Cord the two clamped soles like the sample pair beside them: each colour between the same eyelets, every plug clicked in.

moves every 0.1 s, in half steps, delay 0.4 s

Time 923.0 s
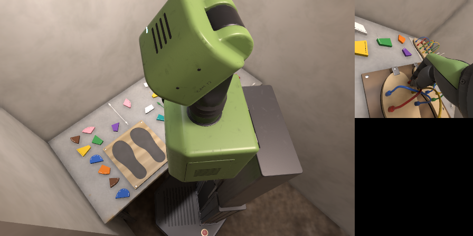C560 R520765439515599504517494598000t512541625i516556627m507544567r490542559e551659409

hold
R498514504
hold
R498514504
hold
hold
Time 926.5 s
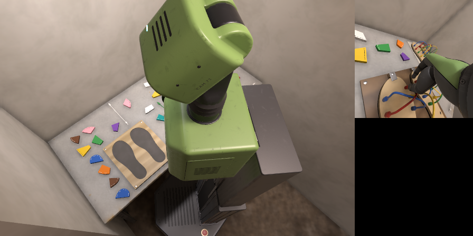C560 R517756442513599509515489598010t514529624i516564625m506544574r490540566e549651415

R462524507505518513500
R473522505502514510500
R484514501501508507500
R491506500
hold
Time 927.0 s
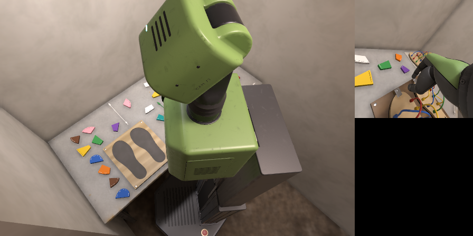C560 R506752445504598518527482595010t515529624i516564625m506544574r490540566e545653417

hold
hold
B500500505
B500500518
B500500537
R496500498 B500500553
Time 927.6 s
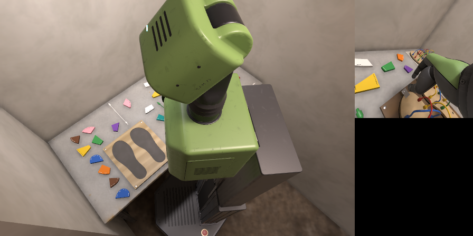C560 R504754445501598518531482594010t515529624i516564625m506544574r490540566e544656415

B500500562
B500500563
B500500557
B500500544
B500500527
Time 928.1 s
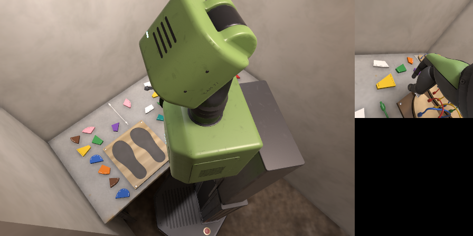C560 R484754440499598518517482597010t515529624i516564625m506544574r490540566e529656416

hold
R504500502
hold
hold
hold
